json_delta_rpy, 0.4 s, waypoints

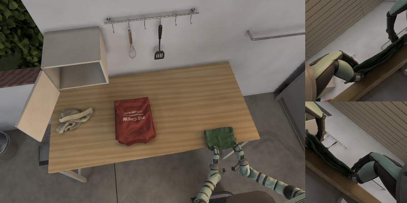R 498 -74 815, 95 22 -24, 24 0 97, 13, tips 13 26 105, 18 49 106, 4 53 105. L 497 67 814, 95 -20 -24, -25 0 -97, 14, tips 13 -25 105, 17 -51 106, 3 -52 105. Base. Camera 154 579 2335, 46 -7 -89, -14 -99 0

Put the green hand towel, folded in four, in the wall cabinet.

{"right": {"position": {"x": 0.2, "y": -0.3, "z": 1.4}, "grip": 0.00, "thumb": {"thumb_x": -0.9, "thumb_y": 8.2, "thumb_z": 0.1}, "index": {"index_x": 0.1, "index_y": -10.5, "index_z": -1.1}, "middle": {"middle_x": 0.0, "middle_y": -7.9, "middle_z": 0.1}}, "left": {"position": {"x": 0.4, "y": -0.2, "z": 1.8}, "grip": 0.00, "thumb": {"thumb_x": -0.3, "thumb_y": -9.9, "thumb_z": -0.7}, "index": {"index_x": 0.1, "index_y": 10.3, "index_z": -1.0}, "middle": {"middle_x": 0.0, "middle_y": 8.4, "middle_z": -0.7}}}
